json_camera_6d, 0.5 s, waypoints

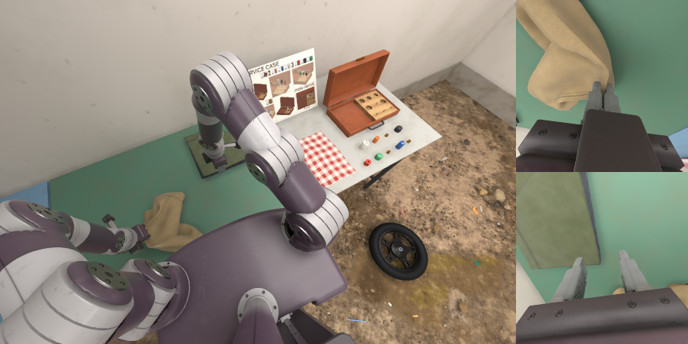R -161 -37 832, -8 31 95, 45 86 -24, 50. L -422 244 754, -10 28 96, -82 53 -24, 7. Base. Camera 888, 0 -46 -89
{"right": {"position": [-0.161, -0.037, 0.832], "rotation": [0.887, -0.411, 0.209, 0.454, 0.858, -0.241], "gripper": 0.050}, "left": {"position": [-0.422, 0.244, 0.754], "rotation": [0.570, 0.804, -0.173, -0.816, 0.528, -0.236], "gripper": 0.007}, "base": [0.000, 0.000, 0.000]}

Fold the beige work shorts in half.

{"right": {"position": [-0.161, -0.037, 0.833], "rotation": [0.887, -0.411, 0.211, 0.454, 0.860, -0.232], "gripper": 0.050}, "left": {"position": [-0.432, 0.276, 0.776], "rotation": [0.573, 0.792, -0.209, -0.815, 0.525, -0.247], "gripper": 0.006}, "base": [0.000, 0.000, 0.000]}
